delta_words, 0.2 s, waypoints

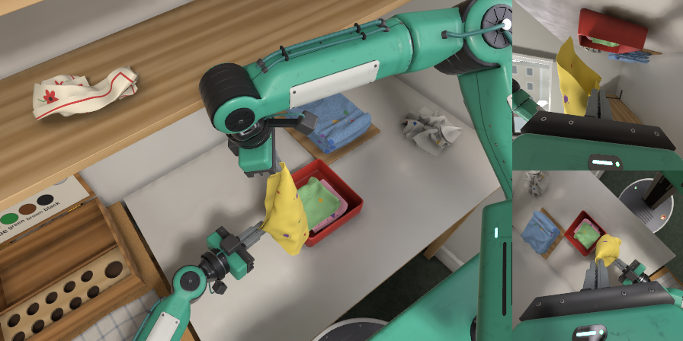R 0 523 384, 27 95 16, -2 17 -98, 2. L -38 759 372, 73 15 67, -68 0 73, 2. Base. Camera 938, -5 81 58, 100 7 0

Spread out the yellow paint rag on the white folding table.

R right 4 down 4 near 1 tipnear 1 ccw 3 tipleft 2 close 2 L left 21 up 5 near 11 tipnear 3 cw 2 tipleft 3 open 3 B500500500
